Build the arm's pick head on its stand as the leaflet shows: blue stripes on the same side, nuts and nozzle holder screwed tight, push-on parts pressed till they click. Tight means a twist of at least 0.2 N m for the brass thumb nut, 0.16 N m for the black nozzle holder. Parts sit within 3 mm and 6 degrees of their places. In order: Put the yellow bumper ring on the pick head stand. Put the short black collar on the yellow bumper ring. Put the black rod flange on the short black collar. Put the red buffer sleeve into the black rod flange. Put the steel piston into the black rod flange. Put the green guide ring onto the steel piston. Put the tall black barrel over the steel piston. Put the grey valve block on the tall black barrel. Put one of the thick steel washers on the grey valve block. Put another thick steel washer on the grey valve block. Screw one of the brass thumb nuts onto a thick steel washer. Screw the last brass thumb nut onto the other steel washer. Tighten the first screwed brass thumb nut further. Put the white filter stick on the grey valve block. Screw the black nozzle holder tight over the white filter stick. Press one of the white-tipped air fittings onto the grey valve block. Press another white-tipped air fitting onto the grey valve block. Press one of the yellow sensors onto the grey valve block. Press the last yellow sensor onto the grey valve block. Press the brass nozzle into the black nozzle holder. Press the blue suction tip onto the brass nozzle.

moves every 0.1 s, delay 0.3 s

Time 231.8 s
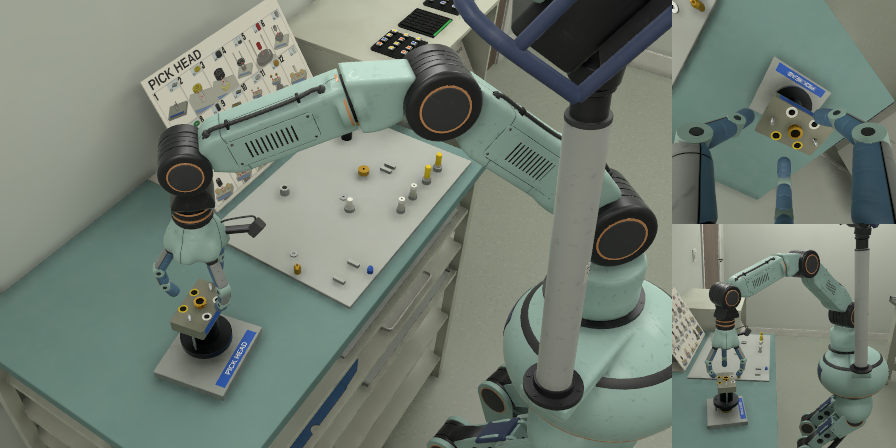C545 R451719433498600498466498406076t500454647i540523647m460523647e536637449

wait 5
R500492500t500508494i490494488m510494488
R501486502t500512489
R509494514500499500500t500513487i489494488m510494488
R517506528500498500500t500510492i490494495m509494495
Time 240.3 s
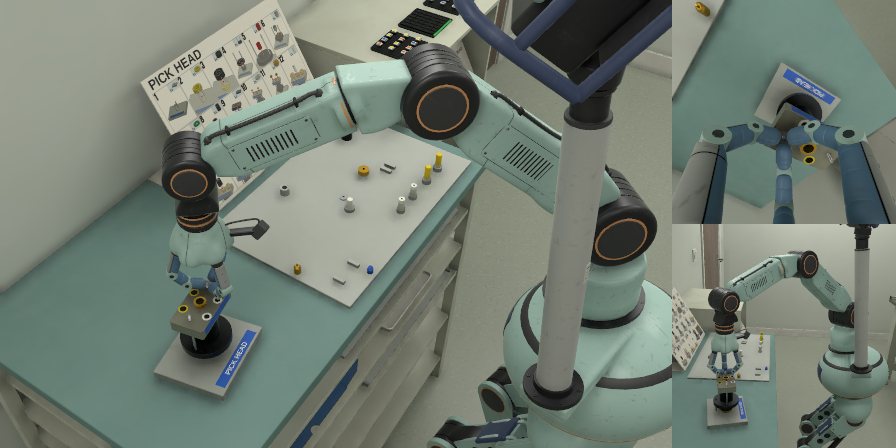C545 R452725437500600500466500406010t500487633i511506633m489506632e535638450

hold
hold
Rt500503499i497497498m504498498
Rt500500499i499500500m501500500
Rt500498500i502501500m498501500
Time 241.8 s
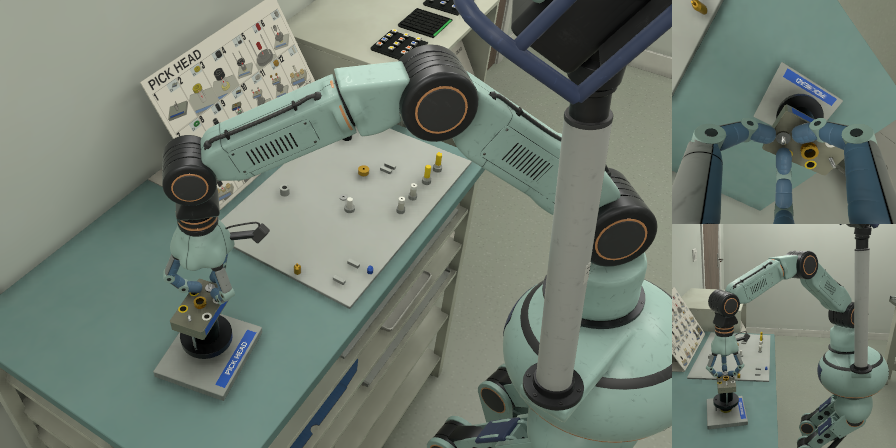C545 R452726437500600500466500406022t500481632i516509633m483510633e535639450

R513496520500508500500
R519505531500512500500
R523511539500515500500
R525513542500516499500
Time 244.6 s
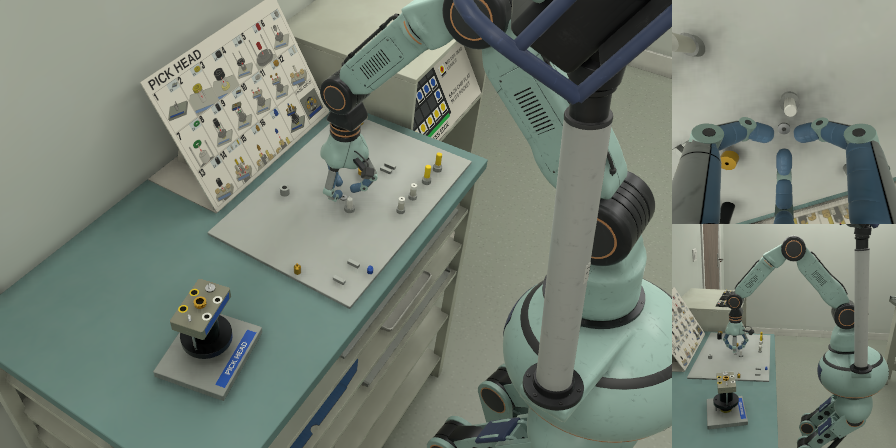C545 R507754528500600500400500500025t500479632i518510633m482510633e557629492

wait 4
R500504500
R500509500
R500510500
R500507500
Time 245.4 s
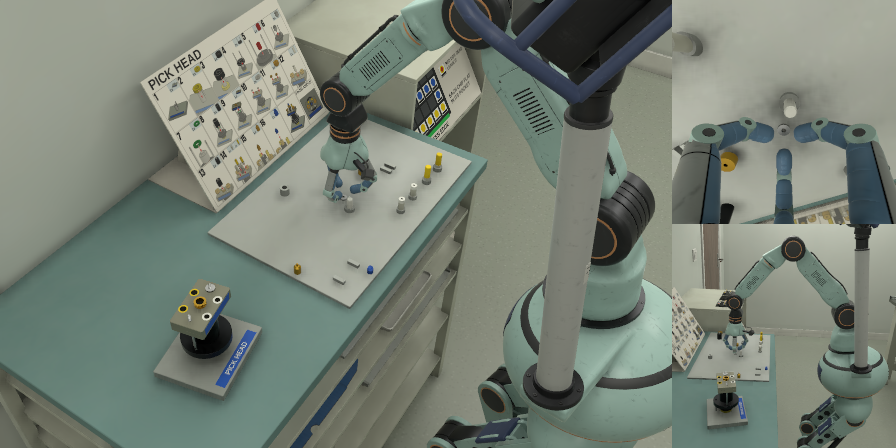C545 R506755528500600500400500500025t500479632i518510633m482510633e557630493

R500505500
R500504500
hold
hold
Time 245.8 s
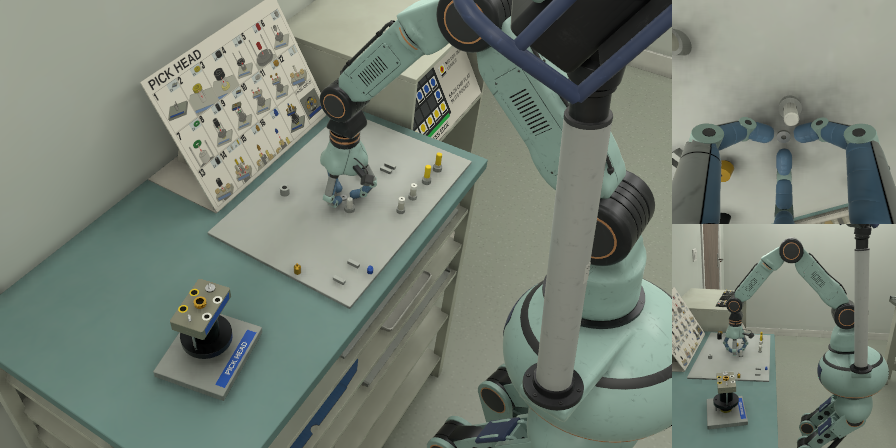C545 R506758528500600500400500500025t500479632i518510633m482510633e555631494

Rt500505500i496497500m504497500
hold
Rt500505500i495497500m504497500
Rt500504500i495498500m505498500
Rt500504500i495498500m505498500
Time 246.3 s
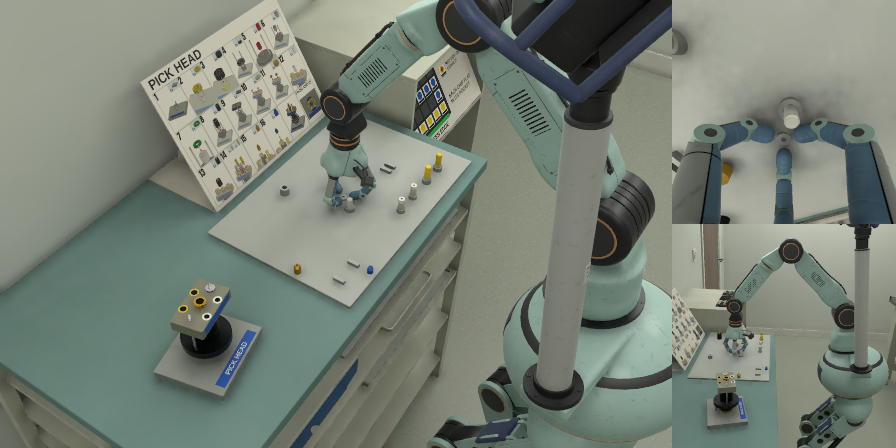C545 R506759528500600500400500500019t500483632i515509633m485509633e555632494

Rt500504500i495497500m505498500
Rt500499500i499499499m501499499
Rt500502498i496498497m504498497
R500500500t500503497i495497495m505497495
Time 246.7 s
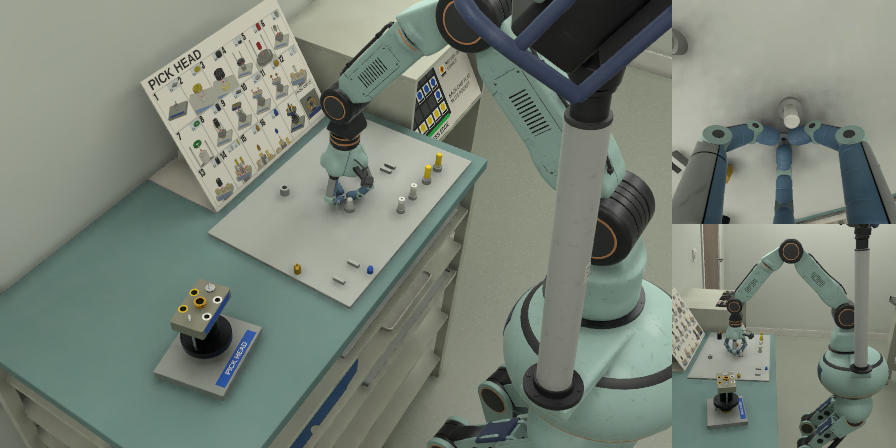C545 R506759528500600500400500500010t500487633i511507633m489507633e555632494

R500493500i496498497m504497497
R498486497i495497497m505497497
R493479488500499500500i495497496m506497496
R487476477t500504497i494496496m506496495
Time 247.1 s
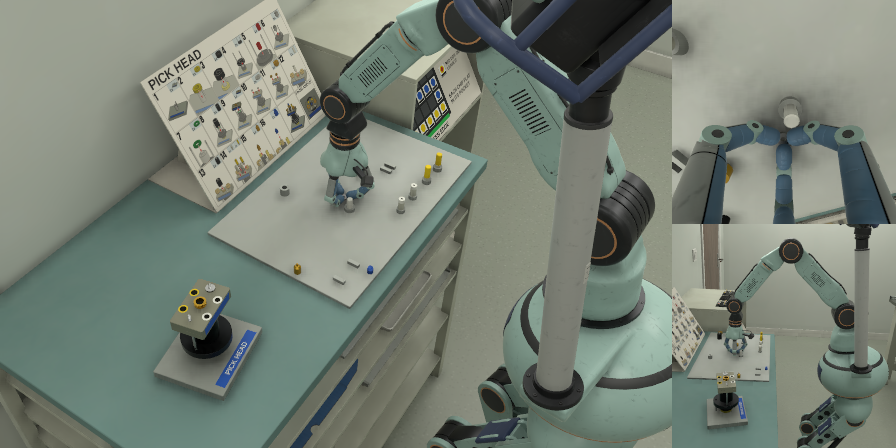C545 R506758528500600500400500500010t500486632i511506633m489506633e556631493

R481478467500498500500
R477482460
R475484457500498499500
R475484456499498500500
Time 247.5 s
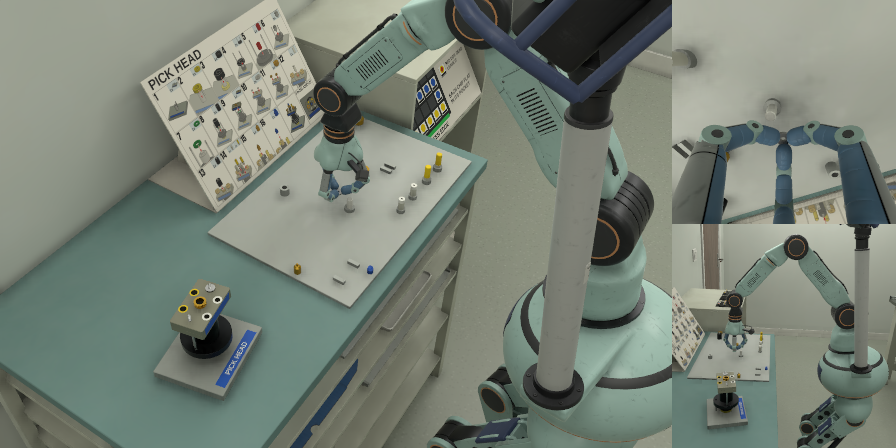C545 R501748519500600500400500498010t500486632i511506633m489506633e557626487

R475484457499498500500
R475484457499498500500
R475485457500498500500
R475484456500498500500
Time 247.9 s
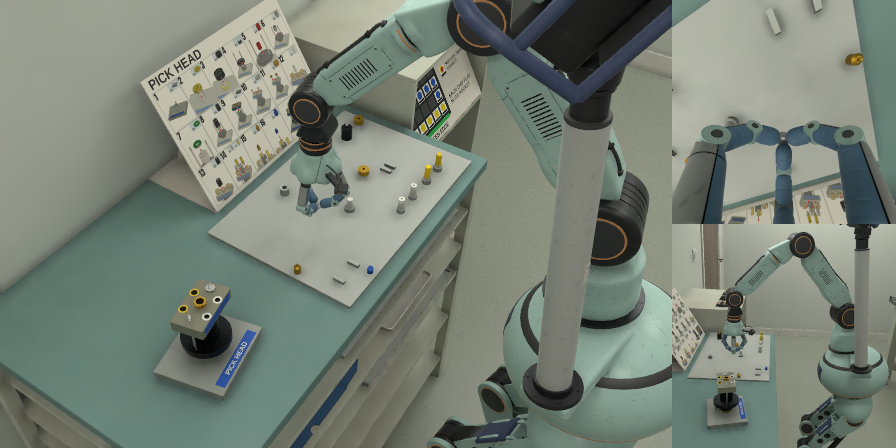C545 R491741500500600500400500496010t500486632i511506633m489506632e556624478

R475484457499498500500
R475484458499498501500
R475484457499498501500
R475485457499498500500
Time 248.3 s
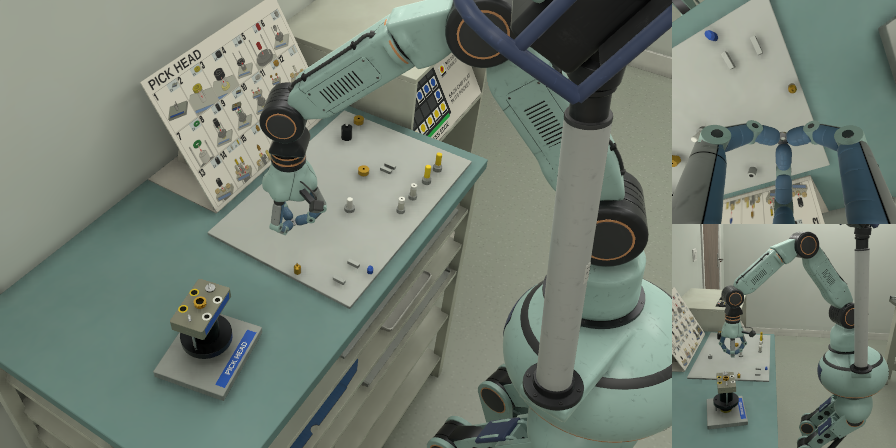C545 R481735483500600501400500493010t500486632i511506633m489506632e553623472

R475485456500498500500t500506496i494496495m507496495
R475484457500498500500
R475484457499497500500
R474484457
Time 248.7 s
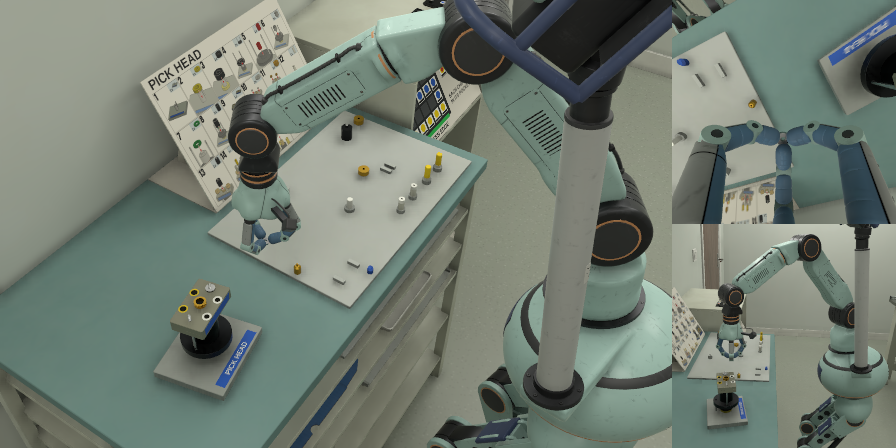C545 R469727461500600501401500490010t500486632i511506633m489506632e548626462

R474484456500498501500
R475485456500498500500
R475485457499498500500
R476487459499497501500
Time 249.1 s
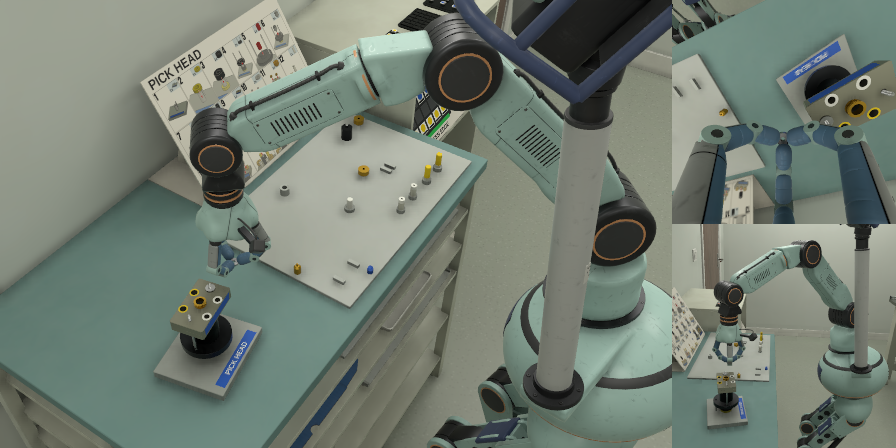C545 R459721445500600501401500487010t500486632i511506632m489506632e543630456

R480499465
R486511474500499500500
R492516487
R496514496
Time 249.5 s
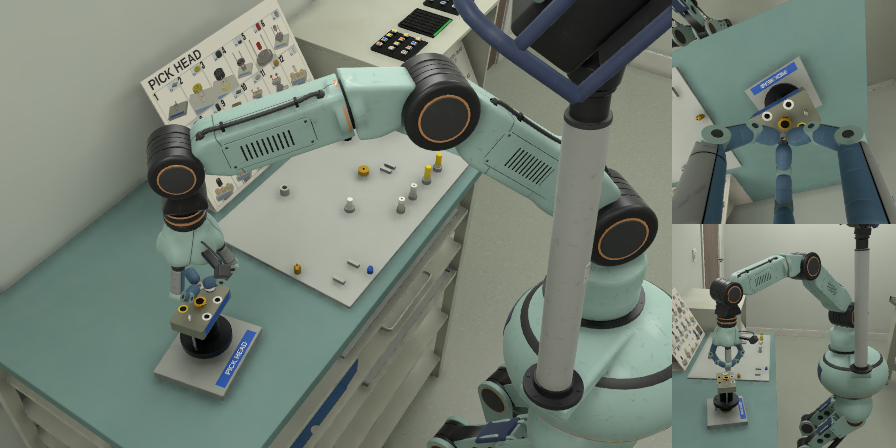C545 R448716425500600500401500483010t500486632i511506632m489506632e533642444

R499510500
R500506500
hold
hold
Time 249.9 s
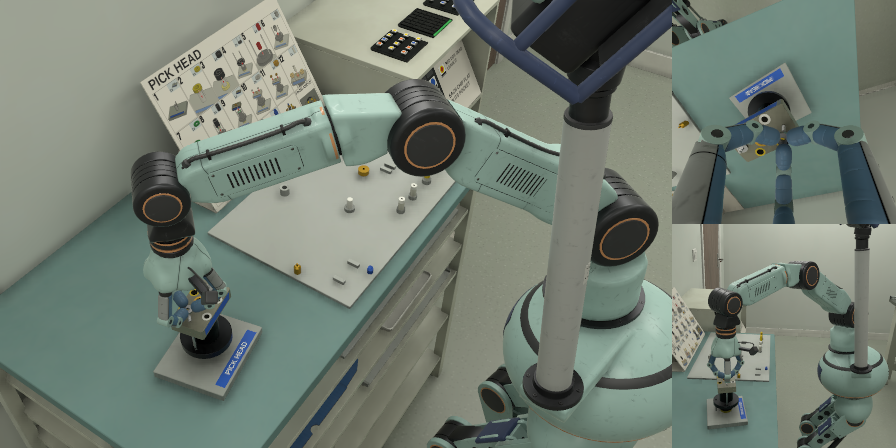C545 R446721421500600500401500483010t500486632i511506632m489506632e530646442

hold
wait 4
R500502500
R500504500
R500504500
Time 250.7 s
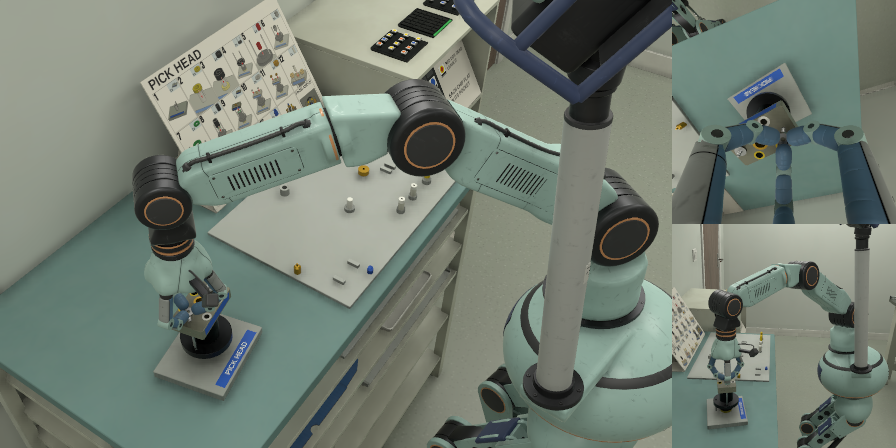C545 R446722421500600500401500483010t500486632i511506632m489506632e530646442

R500504500
R500505500
R500506500
R500506500
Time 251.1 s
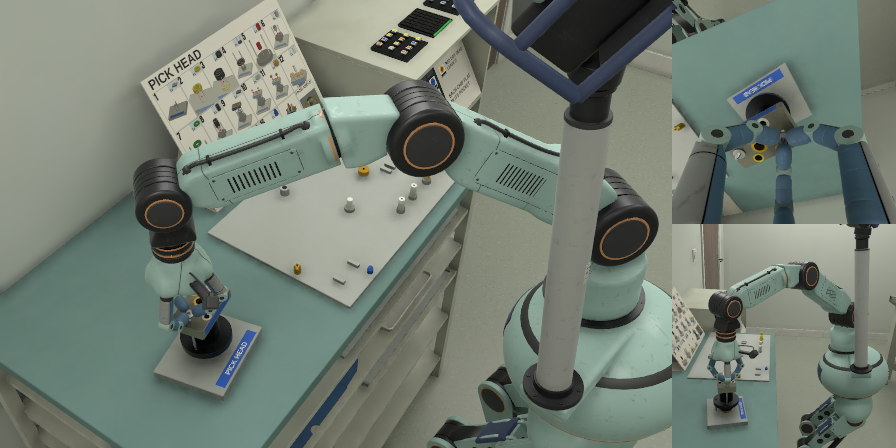C545 R446723421500600500401500483010t500486632i511506632m489506632e530647442

R500504500
R500502500
hold
hold
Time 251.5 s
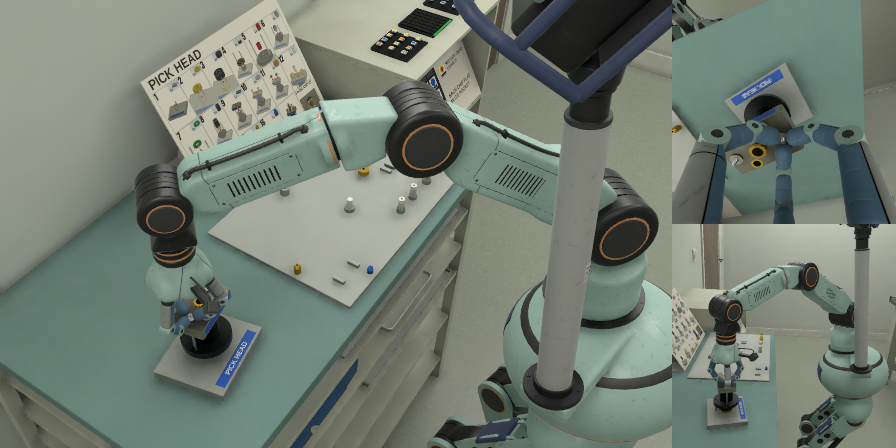C545 R446726421500600500401500483010t500486632i511506632m489506632e530647442

Rt500504497i496496497m505496497
Rt500501499i499499499m502499499
Rt500499500i501501500m499501500
Rt500497500i503502500m497502500
Rt500495500i505503500m495503500
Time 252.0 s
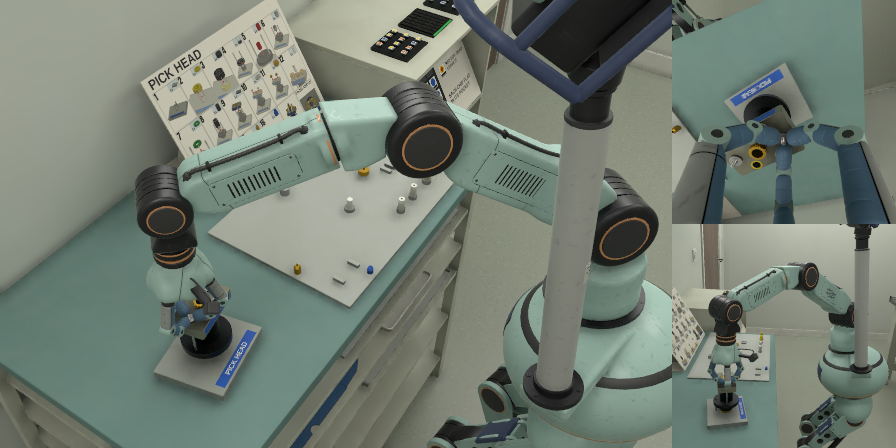C545 R446726421500600500401500483010t500486632i511506633m489506633e530647442

Ri505503500
hold
hold
R500499500
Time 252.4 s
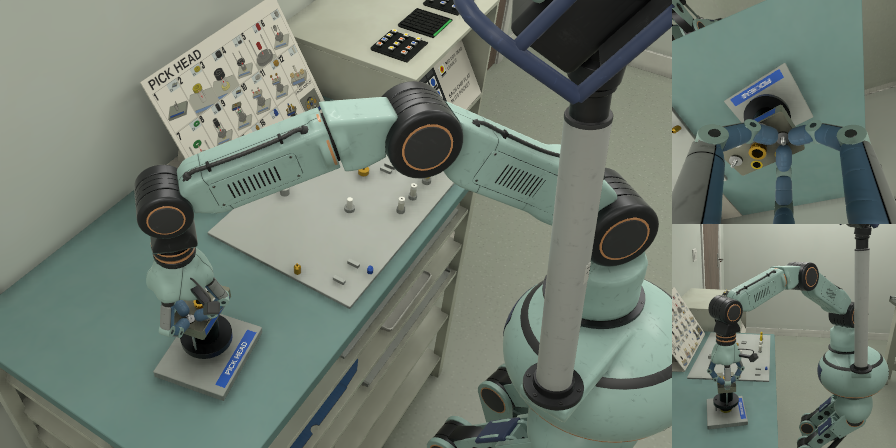C545 R446726421500600500401500483018t500482632i514508632m486508633e530647442

R500494500
R500488500
R500486500
R500487500
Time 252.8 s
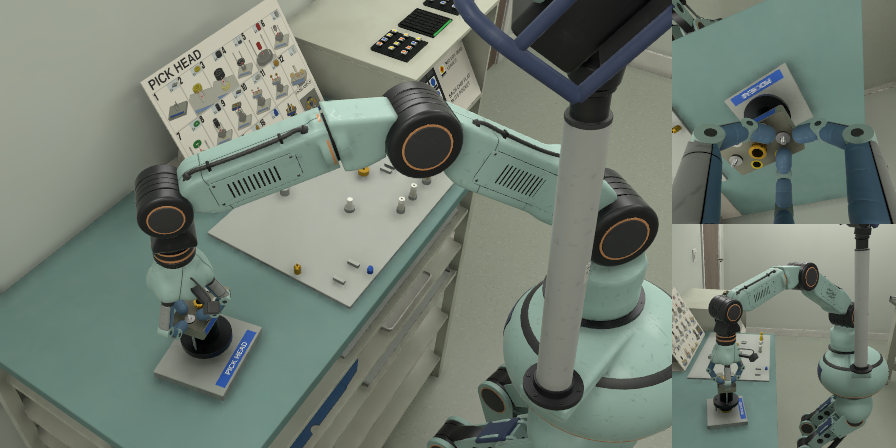C545 R446725421500600500401500483022t500481632i516509632m484509633e530647442

R500491500
R500495500
hold
hold
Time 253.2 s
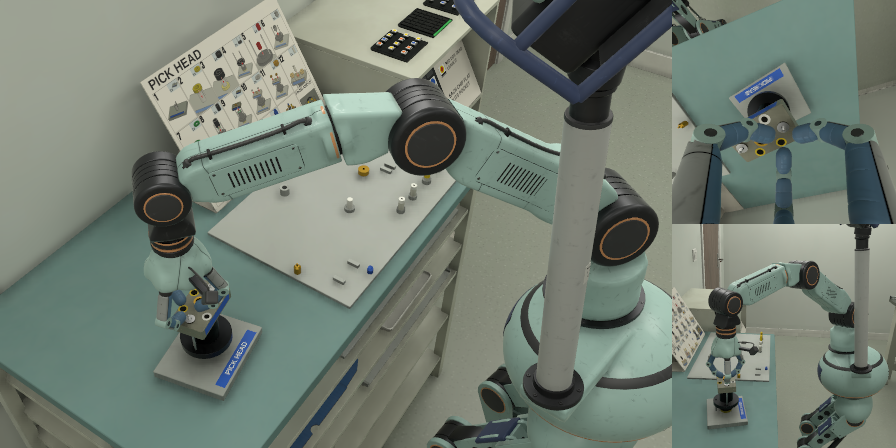C545 R446720421500600500401500483022t500481632i516509632m484509633e531646442

hold
Rt500498502i502501502m497502502
Rt500484511i514508511m486508511
Rt500463517i533519517m467520517
Rt500452512i546527511m454527511
Rt500460503i540523502m460523502
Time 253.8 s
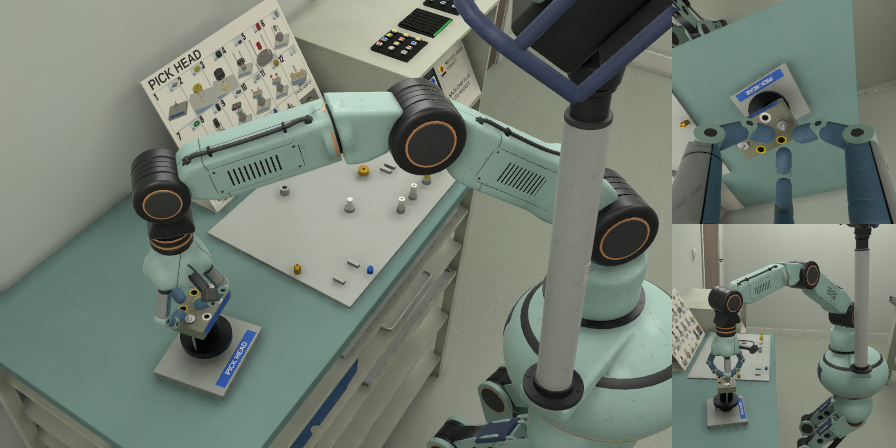C545 R446719421500600500401500483025t500479634i518510634m482510634e531646442

Rt500473497
hold
hold
hold
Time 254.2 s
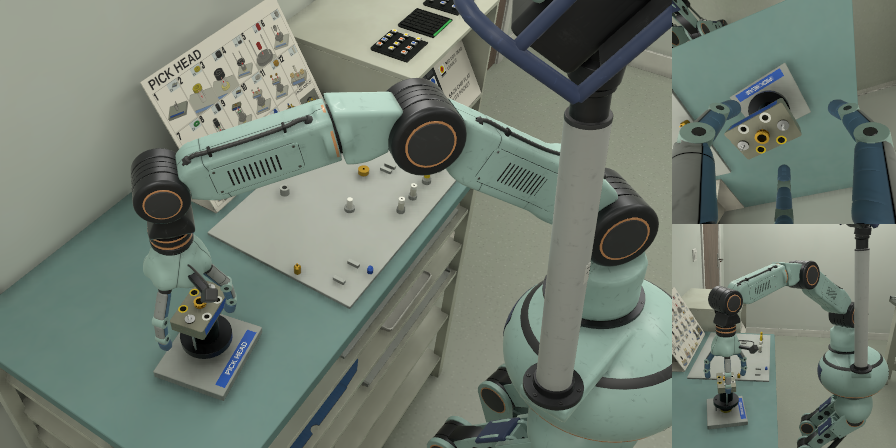C545 R446719421500600500401500483134t500427649i566538648m434538648e531646442

R500493500t500512500i490494500m510494500
R501486501t500514500
R505483508500498500500i491495499m509495499
R510485517500495500500t500507499i491495499m508495499
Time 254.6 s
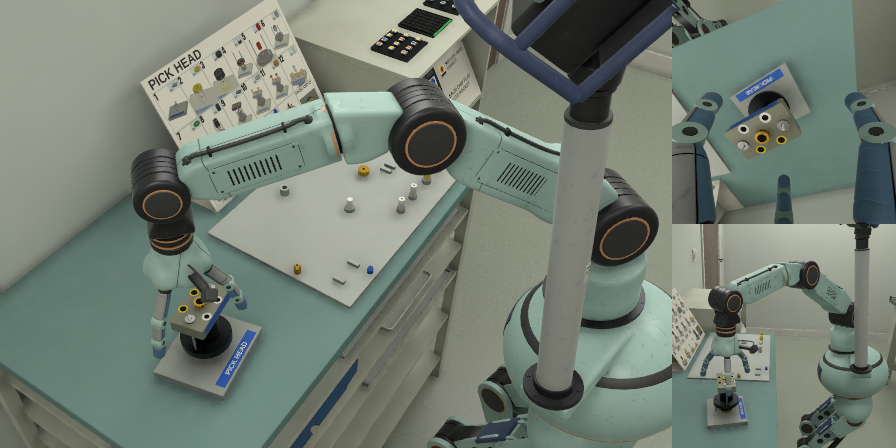C545 R446719421500600500401500483142t500419647i570541647m430540647e531646442

R516494528500491500500t500505500i490494500m509495500
R521506537500487500500t500505500i489494500m510494500
R524512542500485500500t500506500i489494500m510494500
R525512543500485500500t500507500i490494500m510495500
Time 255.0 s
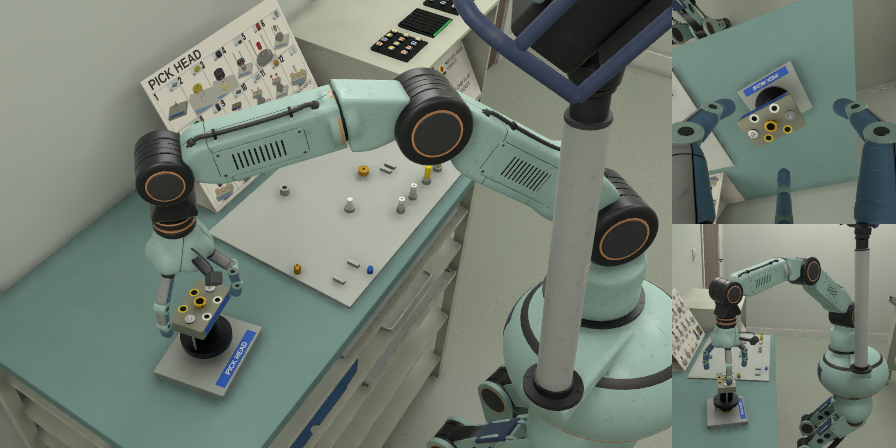C545 R449713426500600500403500478114t500434646i556532646m444532647e535639446

R526512543500485499500t500508500i490494500m510494500
R526513544501485499500t500508500i490494500m510494500
R525513543501485500500t500509500i490494500m510494500
R525512544500485500500t500509500i490494500m511494500
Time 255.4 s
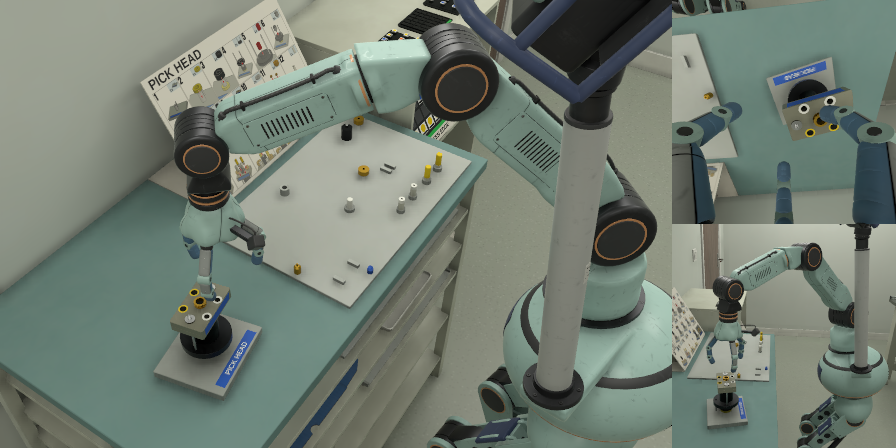C545 R459717445499600500410499457090t500442646i543525647m456526647e544629456

R525512543500486499500t500511500i490494500m511494500
R525513543501486499500t500512500i489494500m511494500
R526513544501485500500t500512500i491495500m507496500
R526512544501485500500t500512500i495497500m505497500
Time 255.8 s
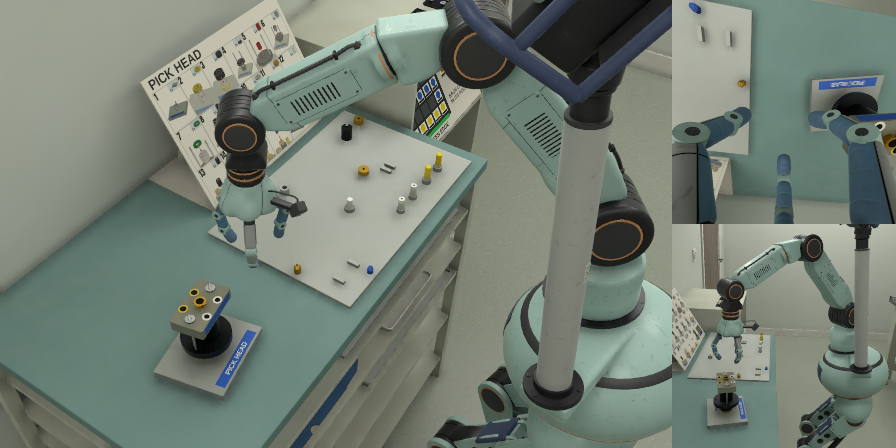C545 R470723464500600500422499437064t500453647i531518647m468518647e551624464

R525512543500485499500t500512500i497498500m504498500
R525513543500485499500t500502500i496498499m505497499
R525513543501485500500t500506498i490494496m511493496
R525513544501485500500t500503499i497499499m503498499
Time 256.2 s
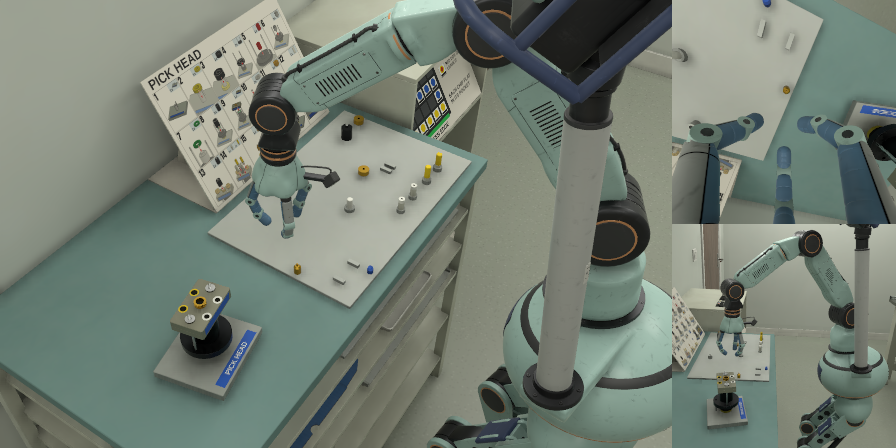C545 R481729483500600500438500421039t500469647i522512647m477513647e556621471

R525513544501485500500t500509498i493496497m507496497
R525513543501486500500t500499501i503502501m497502501
R526513544501485499500t500499501i506503502m494503502
R525512544501485499500
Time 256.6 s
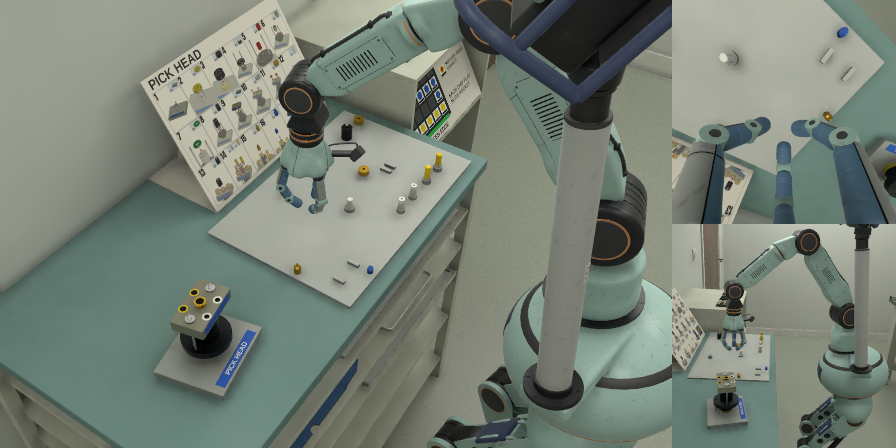C545 R491734500500600500455500411024t500475645i515509644m485509645e559621477

R525513543500485500500
R525513543500485500500
R525512544501485500500m500501500
R523512541501486500500
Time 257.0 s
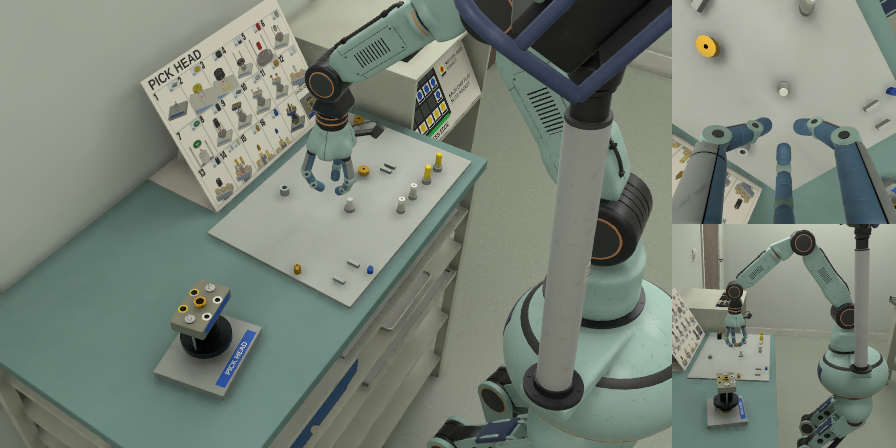C545 R503740522500600500478500402031t500476646i520511646m480511646e562623487

R520510535501488499500
R516509528501490499500
R510507518501494500500
R506507509500497500500
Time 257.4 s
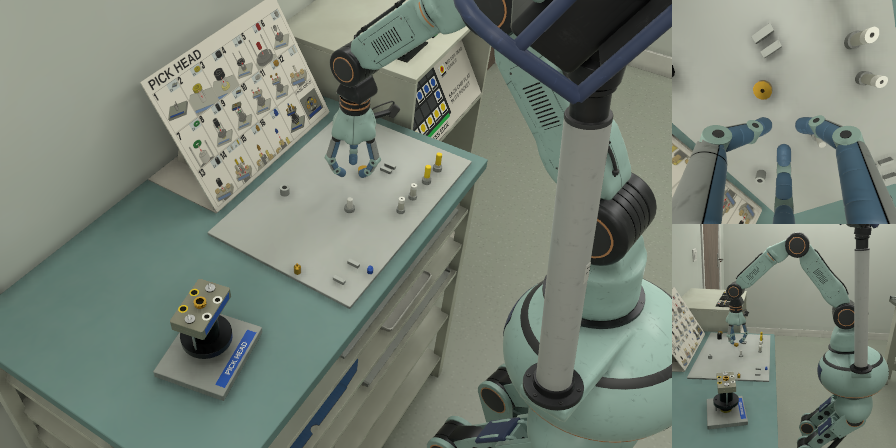C545 R512745538500600500498500400032t500476646i521512646m479512647e563626494

R502505503
R500504501
R500502501501500500500
R500501500
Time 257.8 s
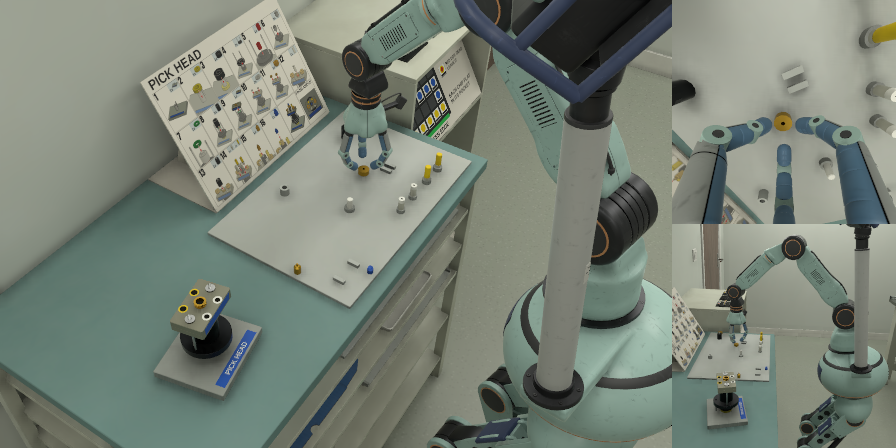C545 R517749547501600500509500400032t500476646i521512646m480512647e563629499

hold
hold
R500500500
hold
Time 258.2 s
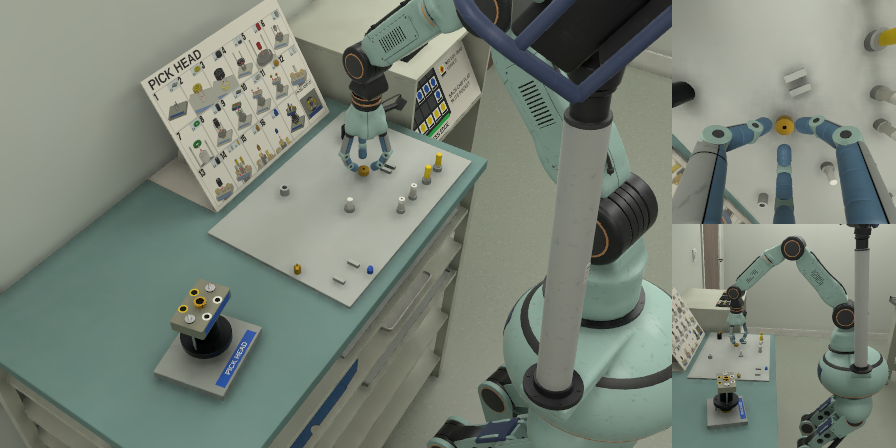C545 R517749547501600500509500400032t500476646i521512646m480512647e563629499

hold
R500501500500502500500
R500502500500504500500
R500505500500504500500
R500508500500504500500
R500508500
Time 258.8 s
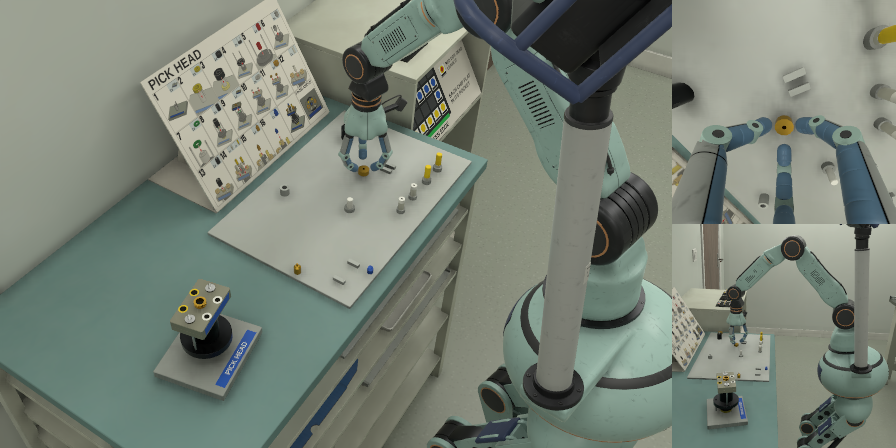C545 R517750547501600501507501400032t500476646i521512646m480512647e563629499

R500507500
R500505500
R500503500
R500502500
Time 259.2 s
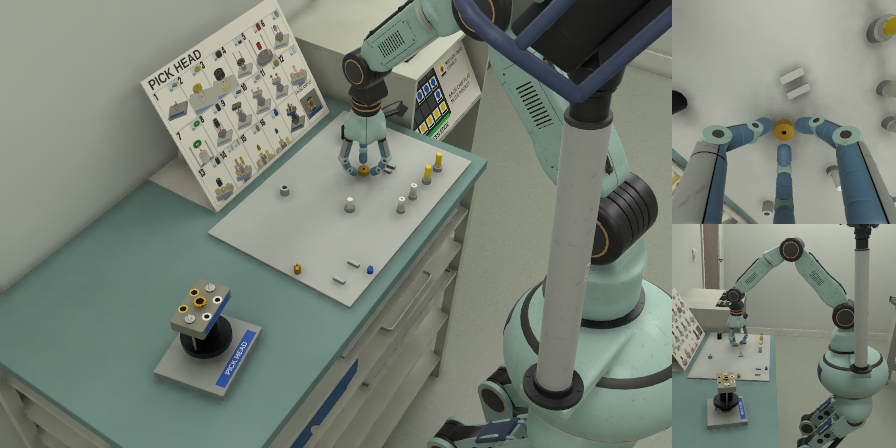C545 R517753547501600500502500400032t500476646i521512646m480512647e562631500

hold
hold
hold
Rt500504500i496498500m504497500
